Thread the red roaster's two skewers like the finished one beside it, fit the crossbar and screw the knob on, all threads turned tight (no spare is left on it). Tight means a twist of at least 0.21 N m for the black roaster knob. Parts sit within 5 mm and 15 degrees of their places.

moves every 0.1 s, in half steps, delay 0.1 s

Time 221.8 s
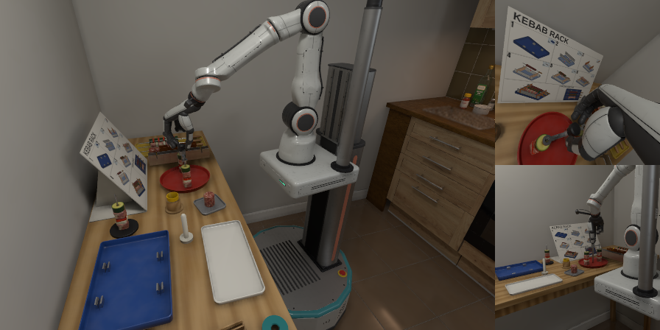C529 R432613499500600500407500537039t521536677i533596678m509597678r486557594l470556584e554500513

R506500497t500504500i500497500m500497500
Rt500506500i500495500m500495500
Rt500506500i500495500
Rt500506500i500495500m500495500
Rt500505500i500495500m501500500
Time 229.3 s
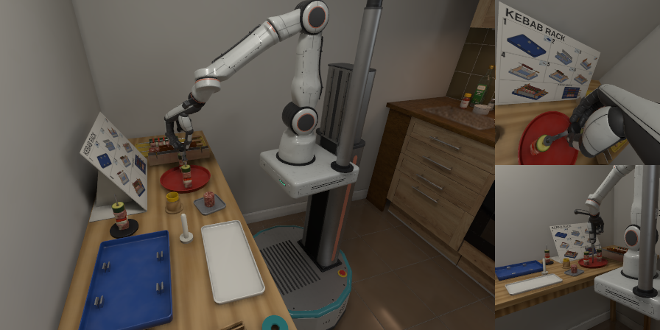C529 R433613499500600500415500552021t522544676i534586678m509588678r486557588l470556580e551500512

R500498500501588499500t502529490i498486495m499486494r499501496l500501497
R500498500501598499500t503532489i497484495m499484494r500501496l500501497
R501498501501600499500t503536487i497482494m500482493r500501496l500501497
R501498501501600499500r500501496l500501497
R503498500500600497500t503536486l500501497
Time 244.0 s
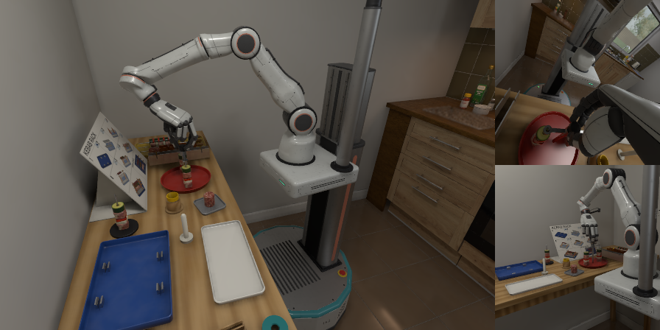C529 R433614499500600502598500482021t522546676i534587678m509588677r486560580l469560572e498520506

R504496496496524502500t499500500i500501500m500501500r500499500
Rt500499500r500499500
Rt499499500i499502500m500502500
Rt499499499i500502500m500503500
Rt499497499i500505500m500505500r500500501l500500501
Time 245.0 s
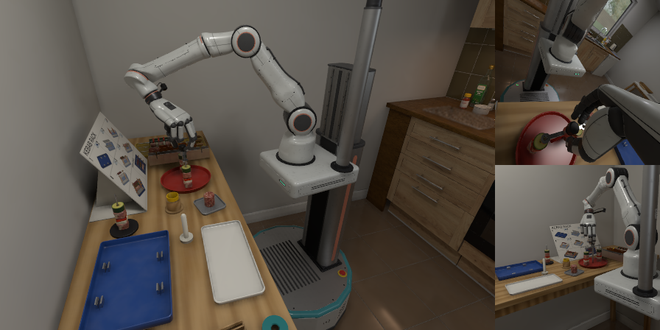C529 R433614498500600500593500463040t521536676i534597678m509597678r486558588l469557578e498519510

R503500500499424501500i500505500r500500503l501499505
R503500497500402500500r500500502
R503498500503396500500r500500501l500500501
R503498503503398500500
R503498500503396500500
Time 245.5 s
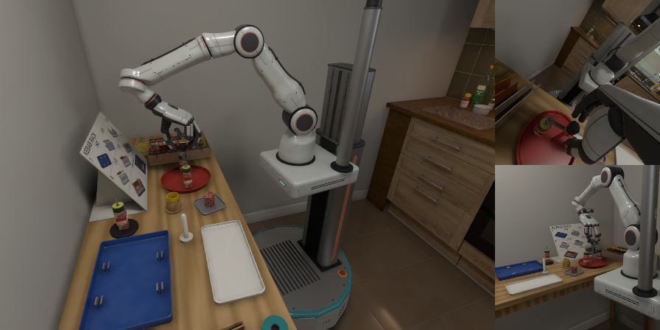C529 R433614499500600499588501547050t521531676i534602678m509602678r486557593l470556584e502517501

R501498501503396500500
R501498501501396501500
R501498501501398501500
R503496500501398501500t500501500i500498500m500499500
R503496500500398500500t500505500i500495500m500495500
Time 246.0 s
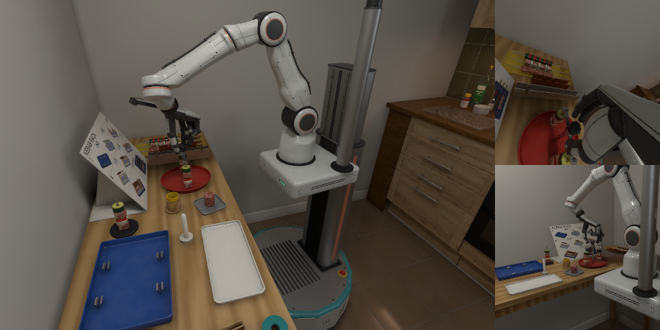C529 R433614499500600499519500598050t521531676i534602678m509602678r486557594l470556584e517509499

R503496503500398500500
R501496501500400503500t500504500m500496500
R503498500499402504500t500506499i500496499m500498499r500500499
R504498501499408501500t500501500i500499500m500499500r499500500
R503496503499418501500t501506499i500496499m500497499r500500499l501500499
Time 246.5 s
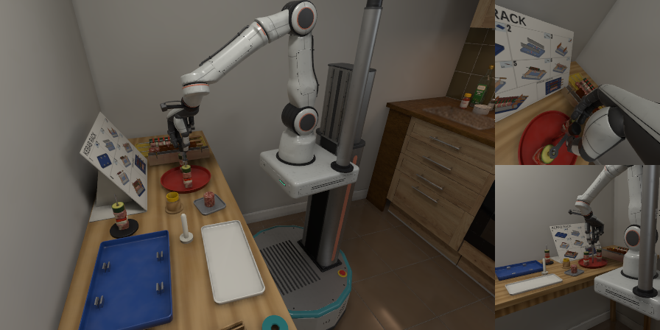C529 R433614498502600500425501566036t521538676i534595678m509597677r486557593l470556584e546501510

R501496501497430503500t500498501i500502501m500500501r500500501l500500501
R501498501499454504500l500500501
hold
hold
hold
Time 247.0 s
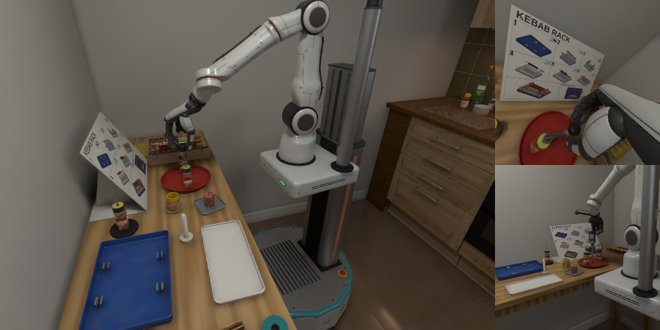C529 R433614498500600500407500537039t521537677i534597679m509597678r486557594l469556585e554500513

hold
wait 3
R500498500500502500500
R501498499500504500500t500504500i500495500m500497500
R501500499500504500500t500506500i500493500m500495500
Rt500506500i500493499m500495500
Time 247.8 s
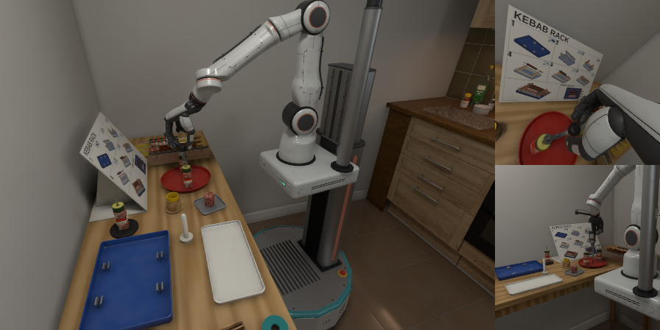C529 R433613498500600500408500539035t521539677i534594679m509595678r486557594l469556585e554500513

Rt500505500i500493499m500495500
Rt500504500i500494500m500495500
Rt500499500i500498500m500499500
Rt501513496i499495498m499494497r500500498l501500498
R501500501t502527491i498489495m499488494r500500496l501500496
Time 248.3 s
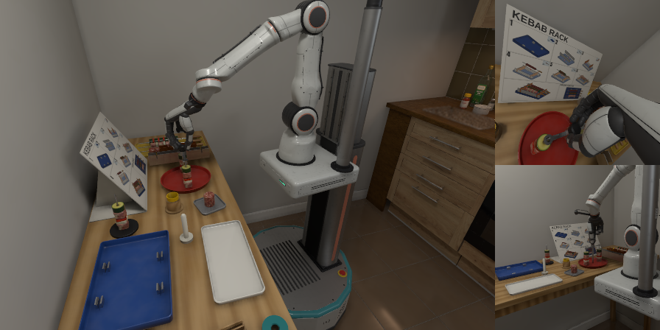C529 R433613498500600500408500540025t521542677i534587678m509590679r486557594l470556585e554500513

R501500501499506499500t504536486i497484494m499483492r500500496
R501498501500536500500m499484493r500500496l501501496
R501498501500568500500i497484494r500500496l501501496
R499498501501588499500i497483494r500500496
R500498503501596499500r500501496l500501497
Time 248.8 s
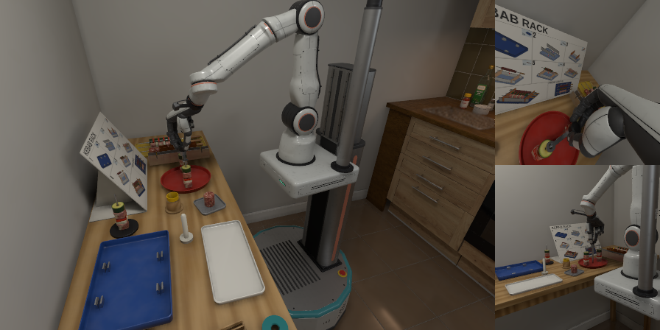C529 R433614498500600499434500575021t522546676i534587678m508589677r486557587l470557578e544501509

R501498501501600499500t503533487r500501496l500501497
R501496501501600496500
R501496501501602496500r499501496l500501497
R504498501500602497500
R504496501500600497500
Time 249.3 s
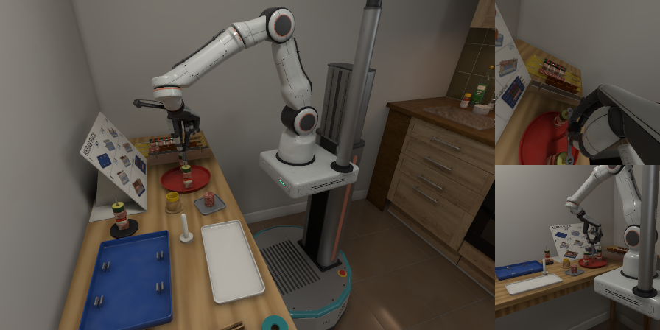C529 R433614498499600500516500599021t522546676i534587678m508589677r486558582l470558574e524506500

R504496501500600497500t502533488r500502499l500501499
R506496500499600499500
R506496497499600499500
R506496497497600497500r499502499
R506496497497600497500
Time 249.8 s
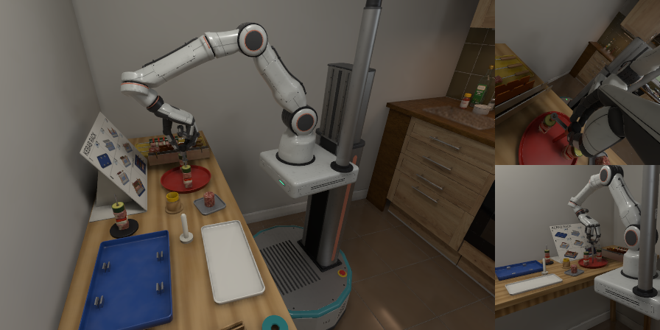C529 R433614499500600501591500542021t522546676i534587678m508589677r486560580l469560573e503517500

R504496498497600500500
R504496496497600500500t502531488m500485494
R504496496497572500500t500515495i498492497m500493497
R503496494496532502500t499500500i500501500m499500500
Rt500499500m500501500
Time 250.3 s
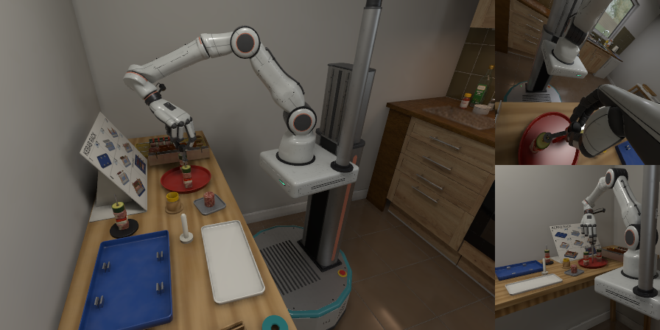C529 R433614499501600501593499463022t522545676i534588678m509589678r485561580l469560572e498520510

Rt500499500i500501500m500501500
Rt499499500i500501500m500503500
Rt499498500i500502500m500504500
R504498501t499493500i499506500m500506500r500500504l500500503
Rt499492499i499507499r501496508l501497507
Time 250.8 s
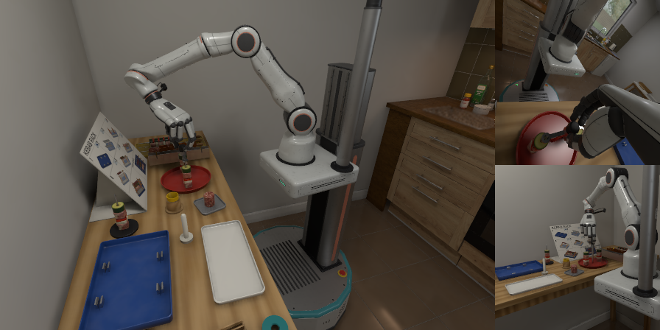C529 R433614498500600500593499462030t522541677i534592678m508593678r485561580l469560573e498519510

Rt499495500i499504500m501502500r500498505l502495506
Rt500499500i500501500r500497506l501498506
R503500500500472500500t500495500i500505500m500506500r500498505
R503500500500430500500t500496500m500506500l500501504
R503500500500404500500i500504500r500500503
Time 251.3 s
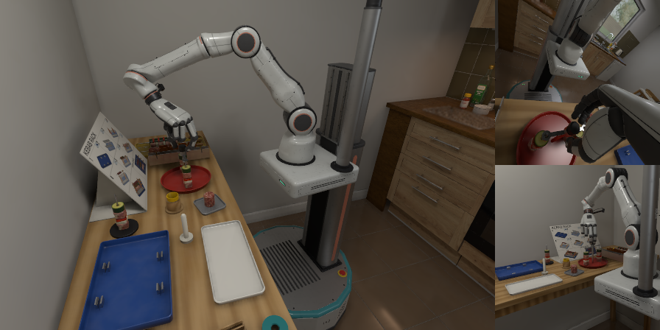C529 R433614498500600499599500486048t521532676i533601678m509601678r486556591l469556582e498520507

R503498500501396501500r500501502
R503498500501396501500r500501502l501499501
R503498500503396500500
R501498501503396500500r500500501
R501496501501398501500
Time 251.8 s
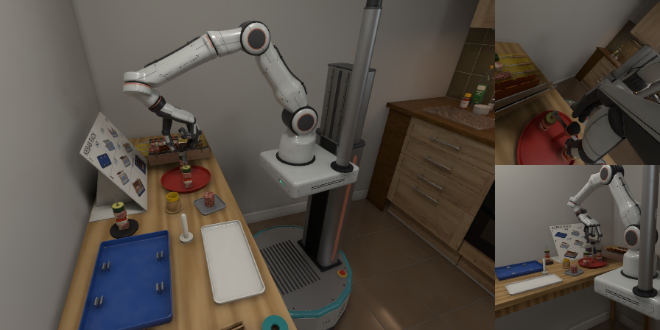C529 R433614498500600499573501568050t521531676i533602678m509602678r486557593l470556584e504516500

R503496500500396500500
R503498500501398501500
R501498501501398501500t500504500i500496500m500495500
R501498501501396501500
R503496503500398503500t500504500i500496500m500495500
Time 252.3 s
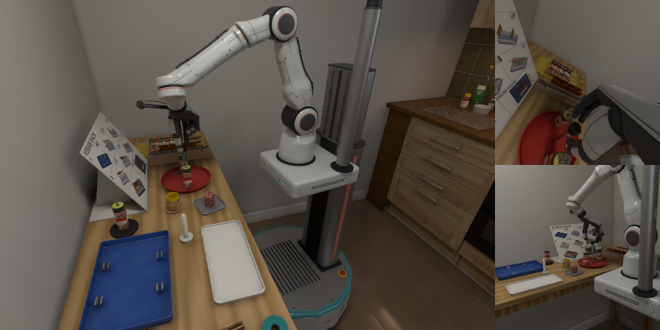C529 R433614498501600500484501599045t521533676i533600678m509600678r486557594l470556584e526505501

R504496501499400501500t500503500i500499500m500499500
R504498501499408501500t500500501i500499500m500499500
R503498500497418503500t500506499i500497499m500496499r500500499
R503498500497426503500t499500500i500501500m500500501r499500500
R501496501499450504500t500499500i500500501m500501501r500500501
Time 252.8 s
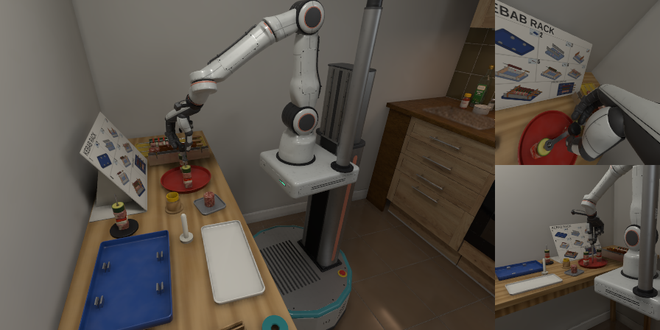C529 R433614498502600500411501546035t521539676i533596677m509595677r486557593l470556584e552500512

R501496501499478504500r500500501
Rt500499500i500499500
hold
hold
hold
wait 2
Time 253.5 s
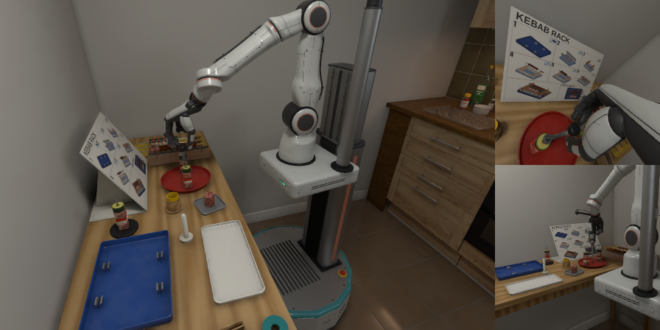C529 R433613498500600500407500537039t521536676i533596678m509597678r486557594l470556584e554500513

R500500500500502500500
R501502499501506499500t500502500i500498500m500496499
Rt500505500i500495500m500494499
hold
Rt500504500i500495500m500496500
R501498501t500504500i500495500m500496500
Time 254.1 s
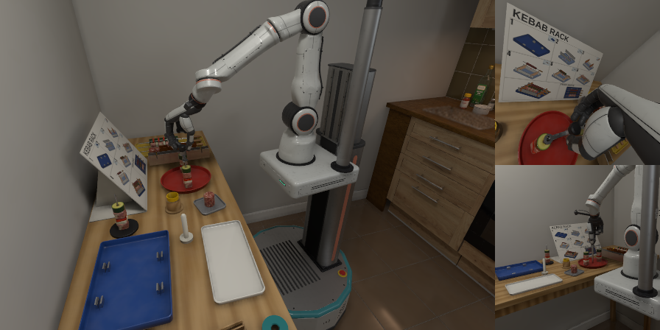C529 R434614498500600500408500540029t521541676i533592678m509591677r486557594l470556584e553500513

Rt500504500i500495500m500496500
Rt500499500i500495500m500501500
Rt500505499i500497499m500497499r500500499
Rt501519494i499492497m499491496r500501497l500500497
Rt502526492i498489496m499487495r500500496l501500496
R500498500500506500500r500500496l501501496
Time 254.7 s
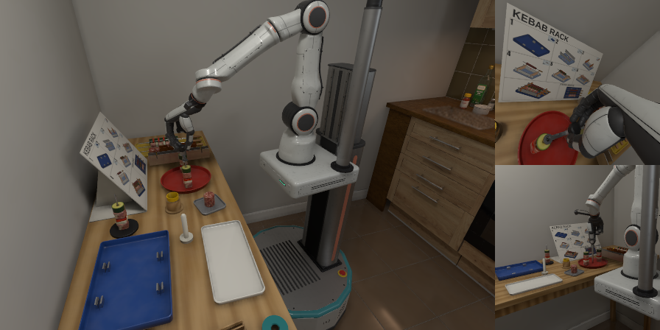C529 R434614498500600500408500540022t522544676i534587678m509588677r486557592l470556583e554500513

R500498500500536500500i498488497r500500496l501501496
R501498501500568500500r500500496
R500498500500586500500t503525492i498488496m500488495r500501496l500501497
R500500500501596499500t503529490i497486494m500486494r500501496l500501497
R500498500503602497500t504532488i497484494m499484493r500501496l500501497
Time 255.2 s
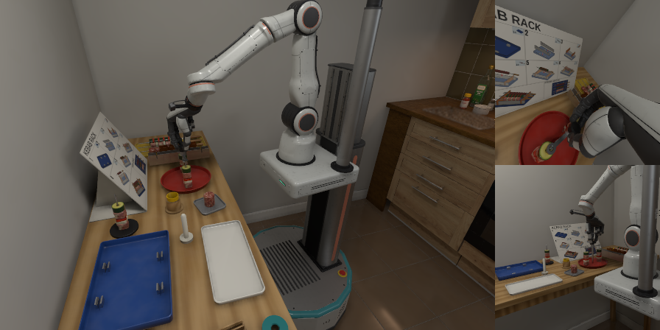C529 R434614498500600499434500575021t521545676i534587678m509588677r486557586l470557577e545501509

R501498501503604497500t504534487r499501496l500501497
R501498501501600499500l500501497
R501498501500600497500t504533488i497483494m500484493r499502498l500501498
R503498500500602497500
R503498500500600497500
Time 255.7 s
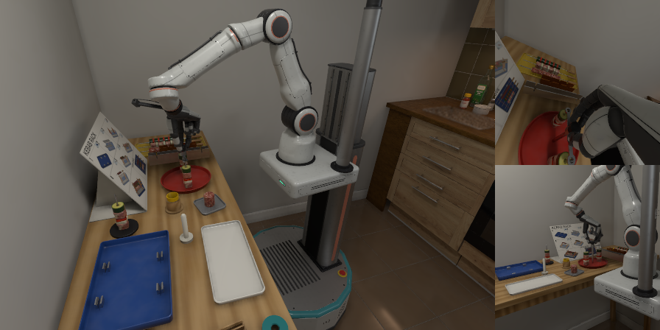C529 R433614498499600500525500597021t521545676i534587678m508588677r486559581l469559573e519508499

R503498500499600499500r500502499
R504498498499600499500
R504498498499600499500
R504498498499600499500
R504496498497602500500
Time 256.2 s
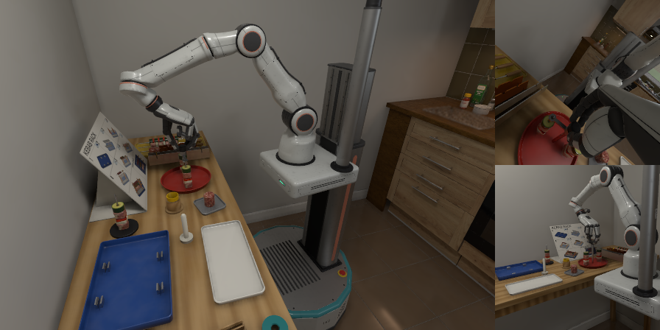C529 R433614499500600501594500534021t522545676i535587678m509588677r486561580l469559572e500518501

R503496497497600500500t502531489i496483494
R503496497497574500500t501515495i498492497m500493497
R504496496496532502500t499500500i501500500m500501500
R504496496497506503500t500499500i501501500
Rt499499500i500501500m500502500
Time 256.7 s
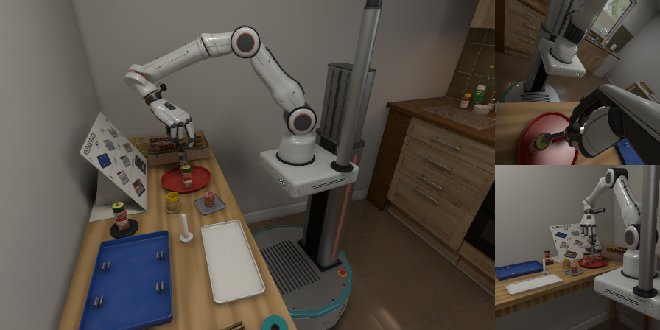C529 R433614499501600501593499462023t523544676i535588678m509588678r486561580l469559572e498519510

Rt499499500i499502500m500503500
Rt499498500i499503500m500504500
Rt499494499i499508499m500506500r500500504l500499502
Rt498494500i499507500r500499506l501497508
Rt499496500i500504500r500495507l501498505
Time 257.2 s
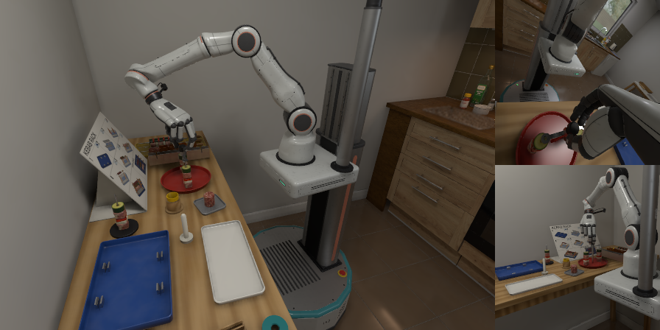C529 R433614498500600500593500462035t522538676i534595678m509595677r486561582l469558574e499519510

Rm500502500r500497507l502497505
R501498501500472500500t500495500i500505500m500506500r500501505l501498504
R501500501500430500500r500501505
R504500498500404500500r500500503l500500502
R504500498500398500500l500501502
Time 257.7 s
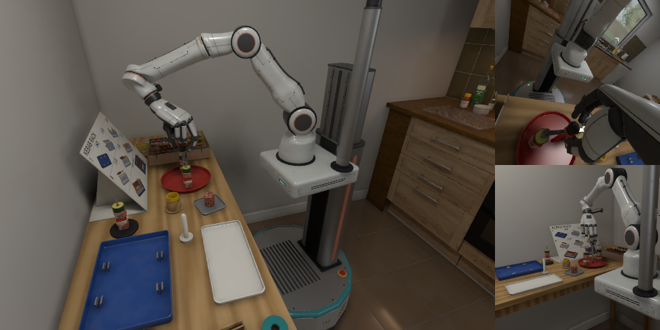C529 R433614498500600500599500487048t522532676i534601678m509601678r486559591l470554582e498519507

R503498500501396499500r500499501
R501498501503398500500r500499501l500501502
R503498500503396500500
R503498500501396501500
R501498501501396501500
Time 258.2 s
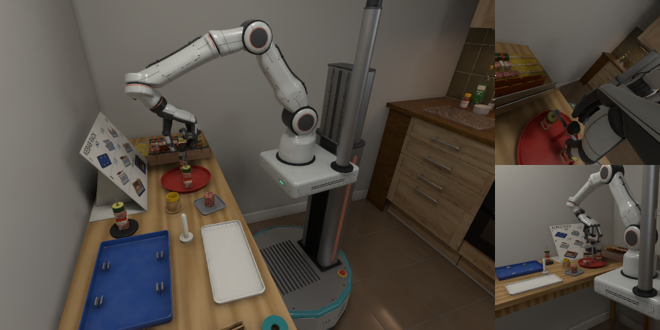C529 R433614498500600499559500581050t522531676i534602678m509602678r486557594l469556585e512512498

R503496503500396500500
R501496501500398500500t500505500i500495500m500496500
R503498500501398501500
R503498500500398503500m500496500
R504498501499400501500t500504500i500498500l501500499
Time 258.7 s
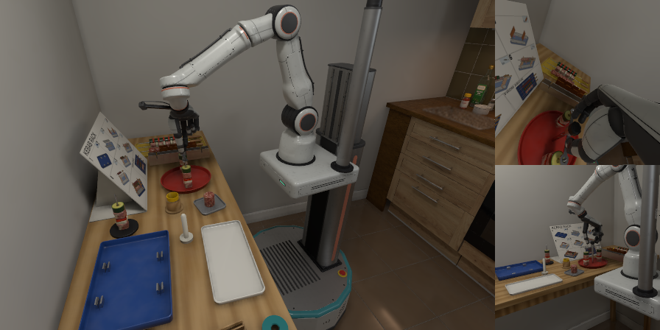C529 R433614498501600500465500594042t522535676i534597678m509598678r486557594l469556585e536502506

R504498501499406501500t499500500l501500500
R504498501497416503500t500507498i499496499m500497499r500500499l501500499
R503498500497424503500t500499500i500501500m500499500r499500500l500500501
R501496501499450504500t500499501i500501501
Rt500497501i500502501m500501501r500500501
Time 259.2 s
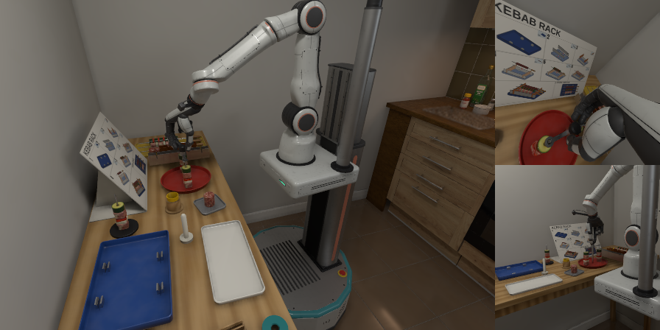C529 R434614498501600500409501541036t521538676i533596678m509596677r486557593l470556585e553500513

R501498501499498501500
Rl501500500
hold
hold
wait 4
R499500501500502500500t500502500i500496500m500497500
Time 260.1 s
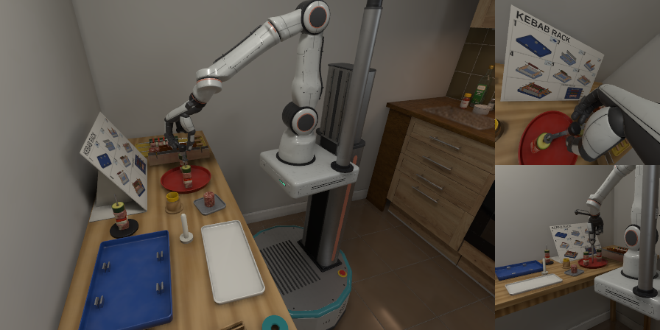C529 R434614498500600500407500537039t521537676i533597678m509597678r486557594l470556585e554500513

Rt500504500i500494500m500495500
R501500501500502500500t500504500i500494500m500495500
Rt500504500i500493500m500495500
Rt500504500i500494500m500495500
Rt500504500i500493499m500495500
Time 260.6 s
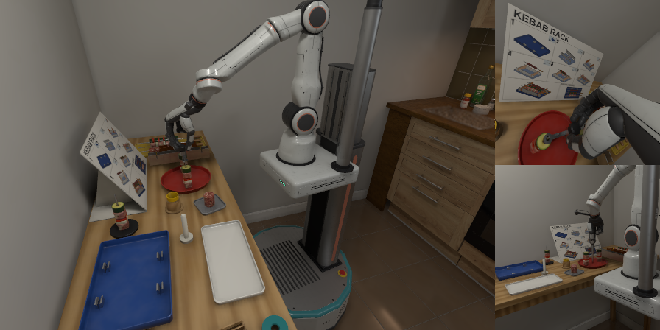C529 R434614498500600500408500539026t522542677i533588679m509590678r486557594l470556585e554500513

Rt499500500i500497499m500499500
Rt501513496i499492497m499494497r500501497l500500498
Rt502526491i498486495m499488494r500500496l500500496
Rt504535487i497481493m499484492r500500496l501500496
R500498500500506500500r500500496l501501496
R500498500500536500500i496481493m499484493r500500496l501501496
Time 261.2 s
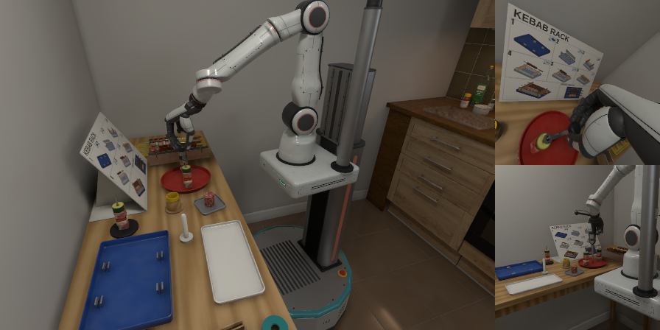C529 R434614498500600500409500541021t521544676i534586678m509587677r486557589l470556580e553500513

R500498500500568500500r500500496
R500498500501586501500r500501496l500501497
R500498500503596500500r500501496l500501497
R500498500501602499500
R500498500500604497500r499501496l500501497
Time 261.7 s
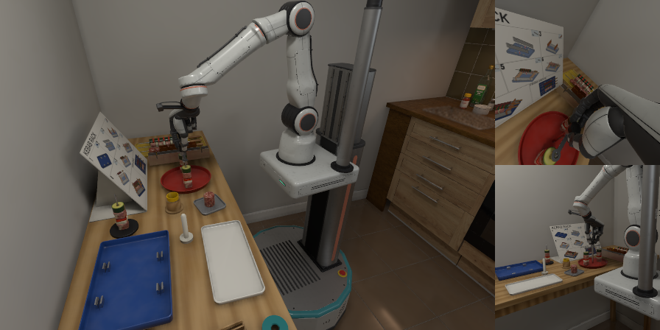C529 R433614498499600500466500594021t521545676i533586678m508587677r486558583l470558575e535503505

R501498501500606497500
R503498500500606497500
R501498499500608497500r500502499l500501499
R501498499500608497500
R503496500499604499500
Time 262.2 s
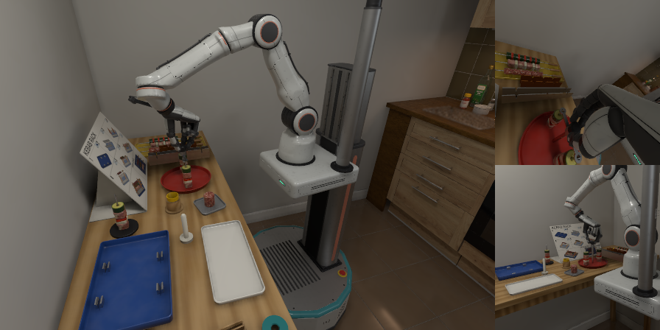C529 R433614498499600501554500584021t522545676i534587678m508587677r486559580l469559573e513511498

R501496499497606497500t503532488i497480493r499502499
R503496497497606497500
R503496497497606500500
R503496497497586500500t501518495i498489497m500491497
R503496497497542500500t500502500i499499500m500499500r500499500
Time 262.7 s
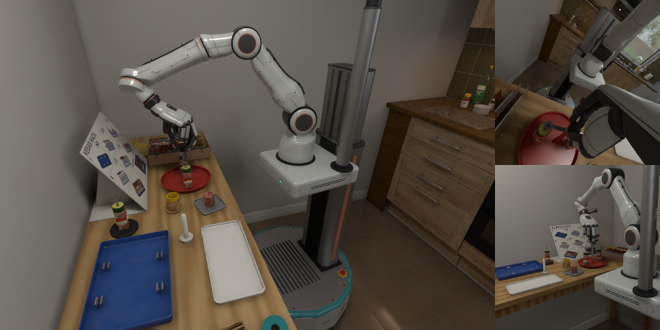C529 R433614499500600501600500493021t522545676i535587678m508587677r485561579l469560572e497520506

Rt500499500i499501500m500501500
Rt500499500i499501500m500502500
Rt499499499i500502499m500502499
Rt499498499i500502499m500503499
Rt499493500i500508499m500507500r500499502l500499502
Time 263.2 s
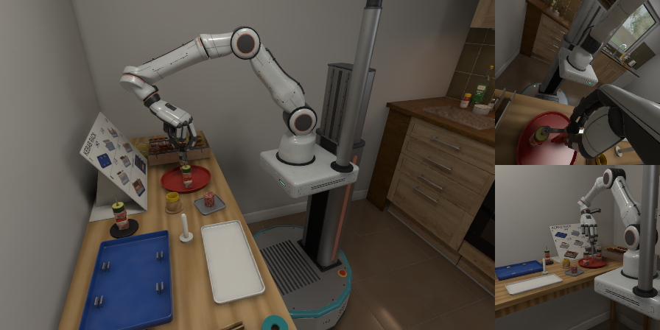C529 R433614498500600500599500488027t522542676i534590679m508590677r485560580l469560573e498520507

Ri499509500r500498509l501497507
Rt499497501i499505500l501498504
Rm501501500r500499504l501498506
R503498503500480500500t500495500i500504500m501506500r500500503l501499506
R503498503500440500500t500495500r500500503
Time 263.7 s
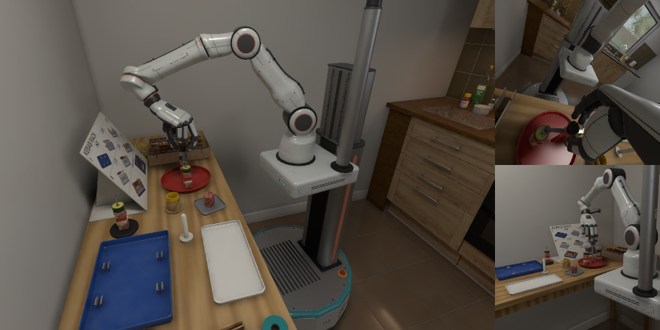C529 R433614498500600500600500491040t521536677i533598678m509596677r486558588l469556580e498520507

R503498500500408500500r500500503
R503500500500396500500r500500503l501500502
R503500500501396501500
R501498501501398501500r500499502
R501496501503396500500t500505500i500495500m500496500
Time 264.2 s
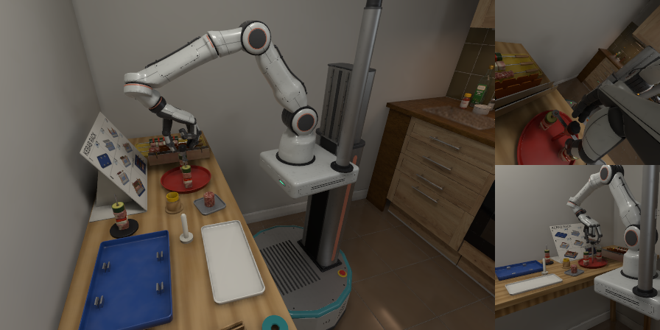C529 R433614498500600499571501570050t521531677i533602678m509602678r486558593l470556585e505515499

R501496501503396500500
R503498500501396501500i500495500m500496500
R503498503500396503500t501506499i500497499m500497499r500500499l500500499
R503498503499398501500t500501500i500499500m500499500r500500501
R501496501500396500500t500505499i500497500m500498500r500500499
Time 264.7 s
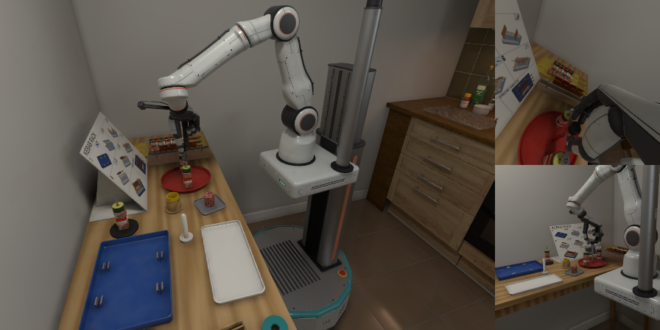C529 R433614498501600499481501598037t522538676i533596678m509597677r486557593l470556585e527505502

R503496500500416503500t500498501i500501501m500500501r500500501
R503498500500458503500i500501500
Rl500500501
Rt500499500
R501498501
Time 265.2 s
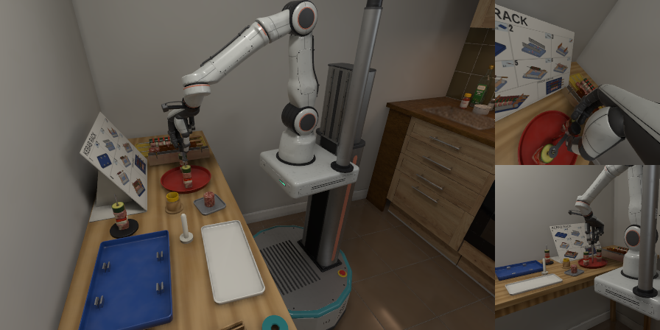C529 R433614498501600500438500578039t521537677i533596678m509597678r486557594l469556585e543501508

hold
hold
R501498501
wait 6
R499500501499498501500
R497500503499496501500t500503500i500497500m500497500
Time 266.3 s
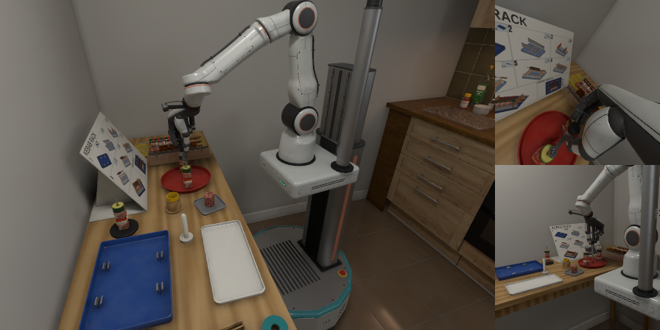C529 R433614498500600500437500578039t521536677i533597678m509597678r486557594l469556585e543501509

Rt500506500i500495500m500495500
Ri500495500m500495500
Rt500505500i500495500m500495500
Rt500499500i500495500m500495500
Ri500495500m500495500
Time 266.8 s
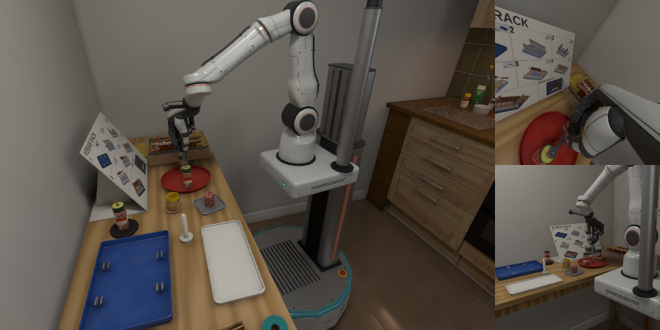C529 R433614498500600500436500577028t522541677i534590678m509590678r486557594l469556585e543501509

Ri500495500m500499500
Ri500495500
Rt500508498i500497499m500496498r500500499l501500499
Rt501521495i498492497m499490496r500500496l501500497
R501500499500508500500t502527492i498488495m499487495l501501496
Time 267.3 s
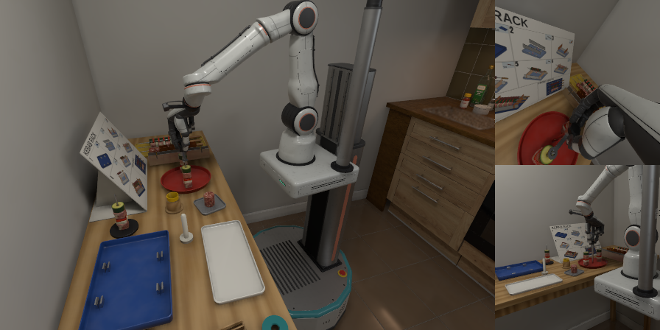C529 R433614498500600500436500577024t521541677i534585678m509587678r486557593l470556584e543501509

R500498500500544500500r500500496l501501496
R501498501501582499500i498488496m499486495r500500496l501501496
R500498500501600499500t503527492i497488496m499485494r500500496
R500498500501600499500t504530490i497486495m499484493r500501496l500501497
R501498499501578499500t504533488i497484494m500482492r500501496l500501497
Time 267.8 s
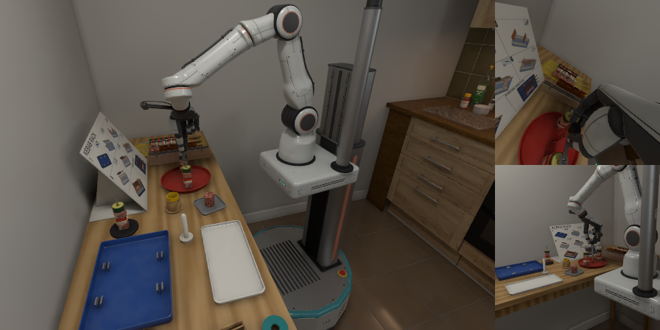C529 R433614499499600500502500600022t521543676i534585678m508588678r486557586l470557578e524506501

R501498499499554499500t504534488i497483494m500481492r500501496l500501497
R501498499499544499500r500501496l500501497
R501498499499542499500m498480491l500501497
R501498499499542499500r499502498
R501498499499544499500
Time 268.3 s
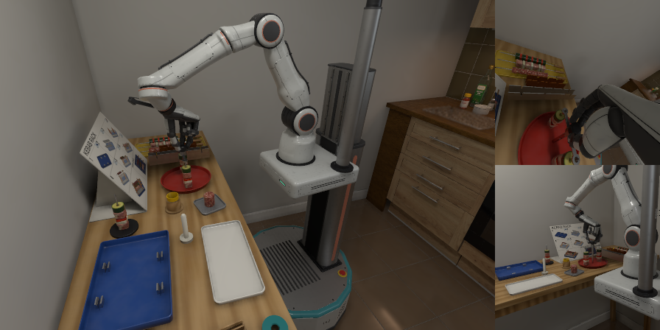C529 R433614499500600501545500589021t520544676i534584678m508588678r486558581l469559573e513511498

R503498497500544500500
R503498497499544501500t507533488m500479491r500502499
R503498497497544500500
R503498497497544500500
R501498496497542500500
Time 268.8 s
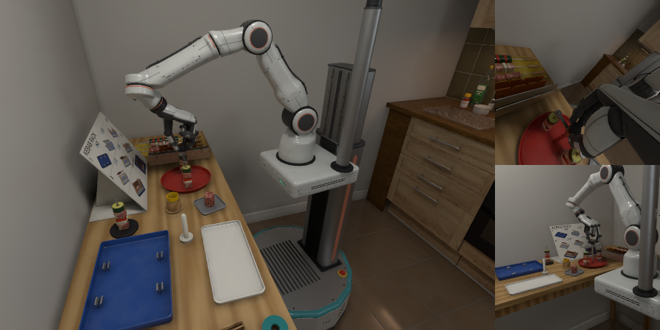C529 R433614499500600501577500564021t518544676i534584678m509589679r486561580l469559573e505516499

R501498496497544500500
R503498494499544501500t510533488m499478490
R503498494499546501500
R501498496497546500500
R501498499497542500500t513533488
